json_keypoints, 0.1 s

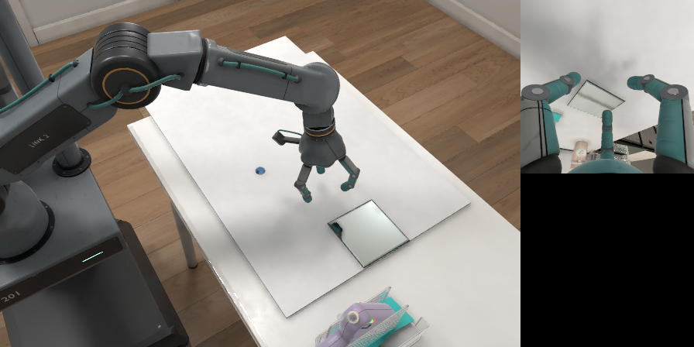R 345 609 81, 16 10 -98, -12 99 8, 72, tips 0 -51 147, 35 20 143, -35 20 143. Camera 766 186 840, -53 33 -78, 53 85 0
{"arm": {"points": [325.1, 596.8, 198.7, 350.5, 563.2, 77.2, 339.2, 654.5, 84.7], "thumb": [0.0, -51.2, 146.9], "index": [35.4, 20.1, 142.9], "middle": [-35.1, 20.2, 142.7]}}

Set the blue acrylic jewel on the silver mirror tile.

{"arm": {"points": [282.2, 580.9, 198.8, 300.4, 552.7, 78.1, 288.7, 623.7, 81.3], "thumb": [0.0, -41.2, 142.9], "index": [25.4, 14.1, 132.9], "middle": [-25.1, 14.2, 132.7]}}
